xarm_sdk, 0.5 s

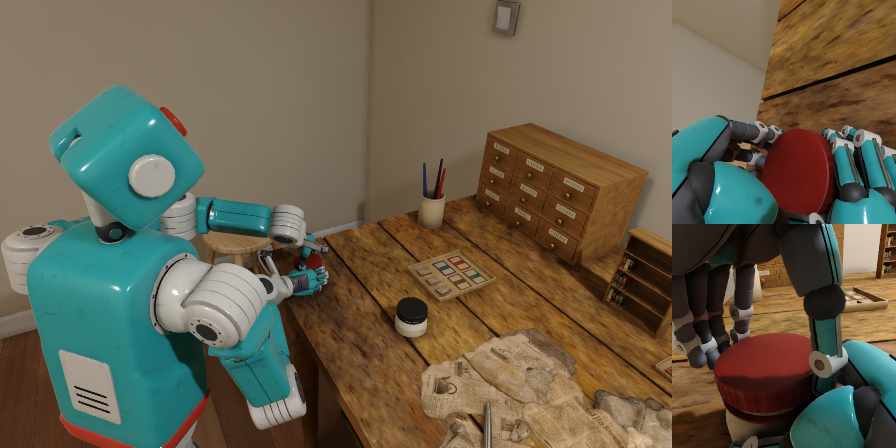R 410 -111 781, 85 23 -48, 33 -94 13, 52, tips 10 1 82, 14 63 83, 3 64 83, -8 63 80, -18 60 71. L 406 -113 810, 0 1 -100, -100 -5 0, 55, tips 10 -2 82, 14 -68 83, 3 -66 83, -8 -60 81, -18 -56 72. Camera -308 -426 1403, 80 28 -54, 32 -95 -1
right.set_servo_cartesian([409.7, -111.3, 780.7, 165.2, -60.2, 32.2])
right.set_gripper_position(704)
right.move_thumb(10.4, 0.7, 82.0)
right.move_index(14.1, 62.6, 82.6)
right.move_middle(3.3, 63.5, 82.9)
right.move_ring(-7.5, 62.5, 80.1)
right.move_little(-18.0, 59.5, 71.4)
left.set_servo_cartesian([406.3, -113.4, 810.0, 179.8, 0.4, -87.3])
left.set_gripper_position(742)
left.move_thumb(9.8, -1.7, 82.1)
left.move_index(13.6, -68.2, 82.5)
left.move_middle(2.7, -65.6, 82.6)
left.move_ring(-8.4, -60.1, 80.5)
left.move_little(-18.3, -55.6, 71.9)

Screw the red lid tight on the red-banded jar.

right.set_servo_cartesian([409.8, -111.5, 780.1, 165.0, -60.0, 32.4])
right.set_gripper_position(508)
right.move_thumb(7.9, 24.7, 79.2)
right.move_index(13.7, 50.3, 83.9)
right.move_middle(2.8, 57.0, 82.8)
right.move_ring(-7.3, 58.4, 80.4)
right.move_little(-18.5, 59.3, 71.5)
left.set_servo_cartesian([406.6, -112.9, 809.7, 179.6, 0.5, -104.7])
left.set_gripper_position(475)
left.move_thumb(10.7, -26.6, 79.1)
left.move_index(13.0, -53.3, 84.2)
left.move_middle(2.5, -55.6, 82.5)
left.move_ring(-8.5, -57.3, 80.2)
left.move_little(-18.4, -60.2, 71.9)
